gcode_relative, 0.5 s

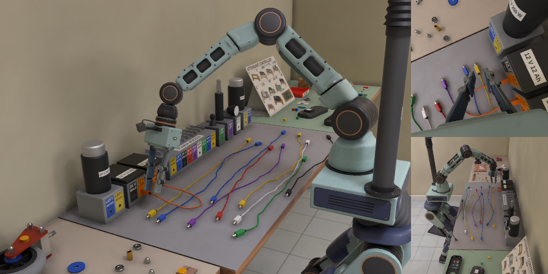R 543 292 89, 5 37 -93, 99 -12 1, 25. Base. Camera -226 1261 661, 48 -81 -33, -86 -50 -3

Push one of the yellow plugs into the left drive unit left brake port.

G91 G1 X-4.8 Y13.4 Z-1.0 A0.3 B0.2 C8.8 S25.5
